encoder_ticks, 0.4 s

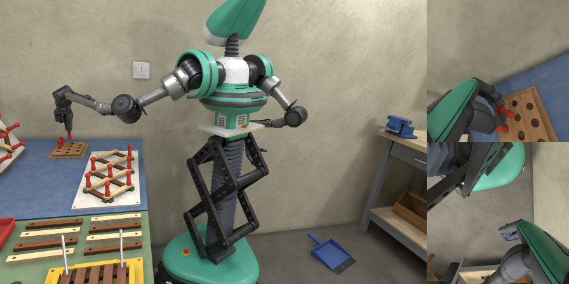R joints -55 10 0 132 0 -109 0, -55 -261 -18, -94 -18 -28, 29 -4 -96, 96, tips 15 -12 123, 21 106 124, 4 106 125, -13 107 122, -28 104 102. L joints 37 47 -4 57 64 -66 -39, 560 528 109, 1 0 -100, -97 25 -1, 12, tips 15 -34 125, 24 -61 125, 6 -61 126, -10 -42 57, -22 -41 52. Torso joints 316. Base. Camera -808 957 557, 64 -69 -34, -71 -70 9
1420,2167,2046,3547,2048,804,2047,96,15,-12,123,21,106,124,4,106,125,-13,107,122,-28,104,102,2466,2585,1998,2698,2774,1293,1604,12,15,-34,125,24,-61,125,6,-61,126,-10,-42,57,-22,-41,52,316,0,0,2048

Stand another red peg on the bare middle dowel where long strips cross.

1419,2167,2046,3548,2048,805,2047,96,15,-12,123,21,106,124,4,106,125,-13,107,122,-28,104,102,2242,2649,2112,2918,2822,1292,1691,0,16,-47,121,23,-56,123,6,-54,123,-10,-43,56,-21,-42,51,316,0,0,2048
